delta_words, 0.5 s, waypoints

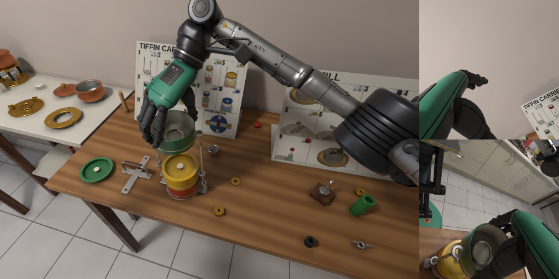R -74 295 320, -5 100 3, -69 -1 -72, 96, tips 15 -8 124, 21 103 125, 4 102 126, -13 99 122, -28 98 106. L -296 15 465, 10 82 56, -15 57 -81, 96, tips 15 19 119, 21 -109 123, 4 -113 122, -12 -113 118, -28 -111 97. Base. Head 0 42. Camera 541, 0 72 70, 100 0 0

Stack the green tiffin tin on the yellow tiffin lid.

R right 3 down 12 tipnear 1 close 15t499518503i499495501m501494500r502495501l500500500 L right 0t500500500i500496498m500500500l500500500 B500500500
